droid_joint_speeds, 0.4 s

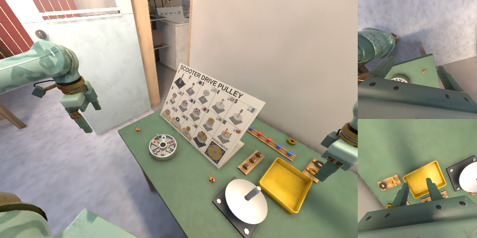R joints 122 52 -123 106 133 -99 32, 448 -305 152, -13 -9 -99, -72 70 3, 46. L joints 108 89 -95 116 131 -116 6, 371 451 182, 1 1 -100, 87 50 1, 110. Torso joints 321. Base. Camera 149 29 521, 67 25 -70, 35 -94 0

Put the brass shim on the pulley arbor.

[-0.57, -0.32, 0.11, -1.29, 0.08, -0.06, -0.16, 0.58, 0.00, 0.00, 0.00, 0.00, -0.01, 0.01, -0.01, 0.00, 0.003, 0.000, 0.000, 0.000]
